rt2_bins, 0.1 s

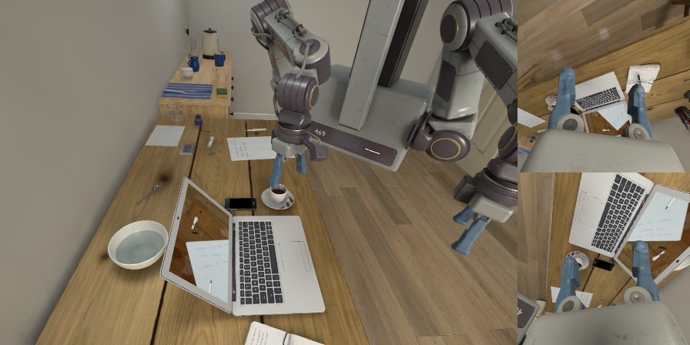R 365 -32 317, 2 6 -100, 98 -21 0, 72. L 300 294 316, 4 -4 -100, 100 4 4, 72. Base. Camera 788 170 654, -67 -45 -59, -59 80 7

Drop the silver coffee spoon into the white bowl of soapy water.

0 128 124 128 128 127 126 0 128 128 128 128 128 128 0 128 128 128
